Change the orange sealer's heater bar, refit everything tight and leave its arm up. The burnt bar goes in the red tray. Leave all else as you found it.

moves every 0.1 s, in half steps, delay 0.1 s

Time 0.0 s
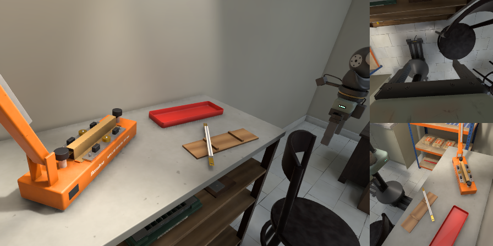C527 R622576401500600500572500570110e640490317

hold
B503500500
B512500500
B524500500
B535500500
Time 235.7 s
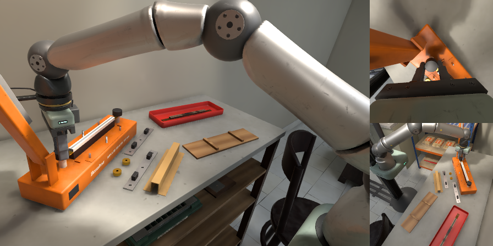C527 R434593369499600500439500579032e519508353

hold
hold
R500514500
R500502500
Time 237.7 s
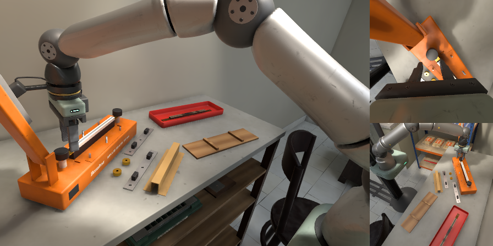C527 R441587373500600500433500574044e525500355

R582514553499478498500
R581514551500480500500
R584514552500480500500
R584514552500478500500
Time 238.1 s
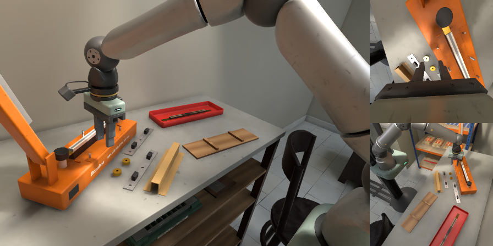C527 R457589383500600500423500563035e537491362

R584516552500478500500
R584516552500480500500
R582514553502480499500
R582514553502480499500
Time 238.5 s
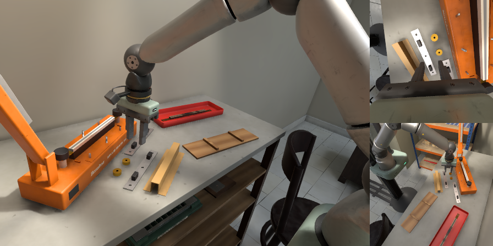C527 R478593395500600500412500548035e549485368

R583516550499480498500
R580520550499478498500
R572520545500480500500
R550520531500484500500
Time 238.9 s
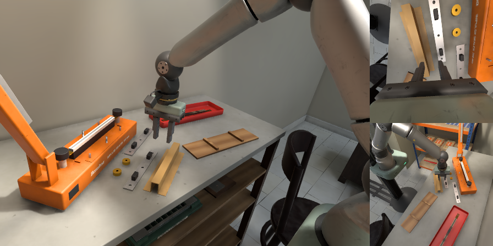C527 R496597407500600500406500533035e559483374

R531520520500488500500
R513514508
hold
hold
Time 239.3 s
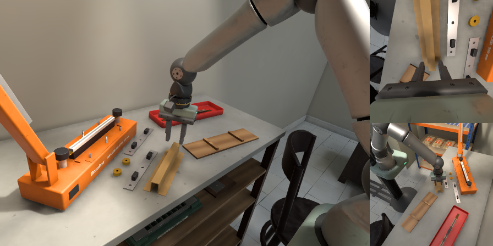C527 R504601412500600500403500525035e564483377

R500500500
hold
hold
R498512489
R495526479
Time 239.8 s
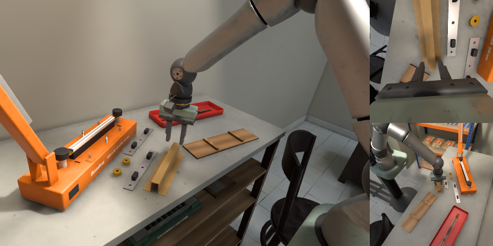C527 R504601412500600500403500525035e564483377

R496536483500498500500
R498538494
R500536500
R500530500
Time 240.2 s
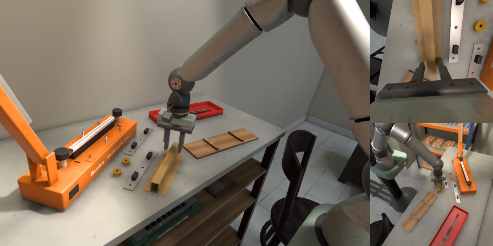C527 R504608409500600500403500524035e561486378

R500516500
R500504500
hold
R500500500500500500484
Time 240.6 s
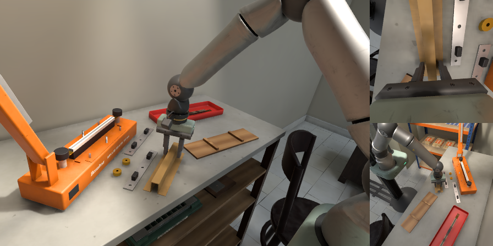C527 R504612409500600500403500524035e559488379

hold
hold
hold
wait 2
R500482500
